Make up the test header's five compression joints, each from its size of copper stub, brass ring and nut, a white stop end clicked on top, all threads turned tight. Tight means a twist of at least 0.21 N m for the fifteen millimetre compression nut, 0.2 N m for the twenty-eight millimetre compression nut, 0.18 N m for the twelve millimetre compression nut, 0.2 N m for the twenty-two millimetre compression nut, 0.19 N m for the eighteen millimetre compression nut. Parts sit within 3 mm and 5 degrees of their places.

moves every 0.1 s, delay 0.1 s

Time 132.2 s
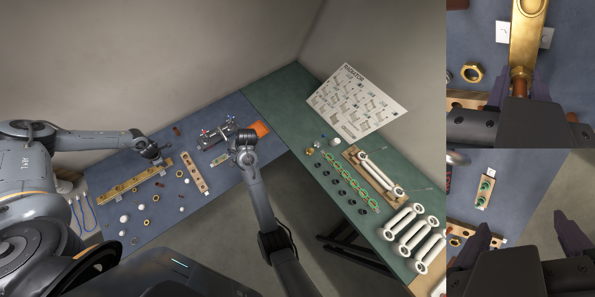C569 R522681308500600500592500462094e542642222 L414720313500600500461500592030e376590289 E522569

L500500500500531500500
L500500500500521500500
L500500500500515500500
L500500500500510500500
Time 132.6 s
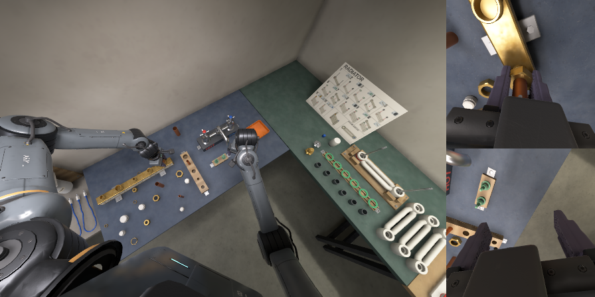C569 R522681308500600500592500462094e542642222 L414720313500600500502500600030e377589291 E522569

L500500500500507500500
L500500500500506500500
L500500500500505500500
L500500500500500500500
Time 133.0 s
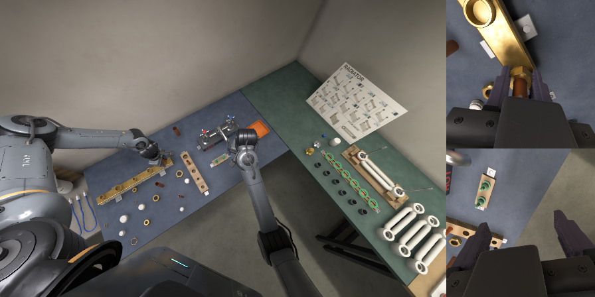C569 R522681308500600500592500462094e542642222 L414720313500600500511500599031e377588291 E522569

hold
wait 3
L500500500500500500511
hold
hold
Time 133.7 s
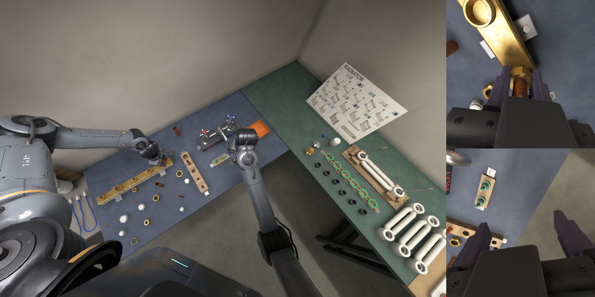C569 R522681308500600500592500462094e542642222 L414720313500600500511500599031e377588291 E522569

hold
hold
L500495500
L500486500
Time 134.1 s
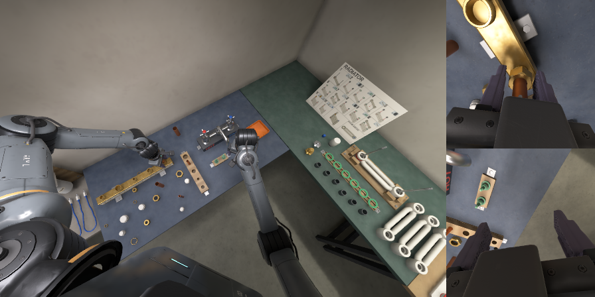C569 R522681308500600500592500462094e542642222 L414720313500600500511500599042e377588291 E522569

L500472501
L500458501500500500504
L501456499500494500500
L503462496500486500500
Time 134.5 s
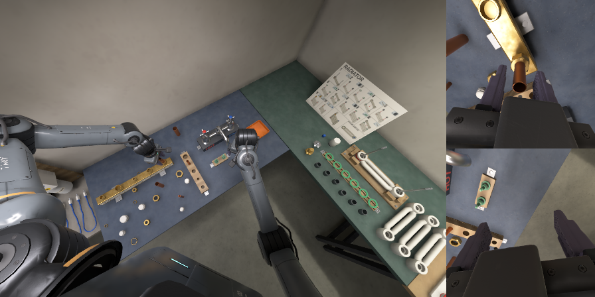C569 R522681308500600500592500462094e542642222 L414706313500600500510500600042e371582288 E522569

L508473494500473500500
L512484492499458500500
L514492490499450500500
L514495489500449500500e503501503
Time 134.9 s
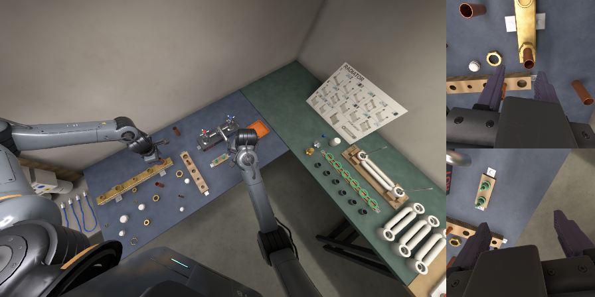C569 R522681308500600500592500462094e542642222 L418695310500600500462500592046e367578284 E522569

L514499489500448500500e504503504
L514504489500448500500e506505506
L514509489500448500500
L514514490500448500500
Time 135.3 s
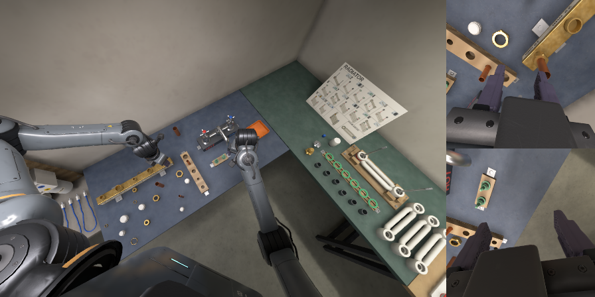C569 R522681308500600500592500462094e542642222 L424696305500600500408500538046e369579285 E522569

L514517489500448500500
L514518490500448500500
L514519490500449500500e512514508
L514518490500449500500
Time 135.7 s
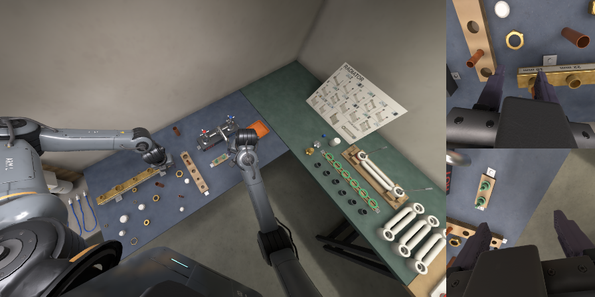C569 R522681308500600500592500462094e542642222 L430703301500600500408500462046e373585288 E522569

L514518489500448500500
L513518489500448500500
L514518489500448500500
L514518490500448500500e512518502
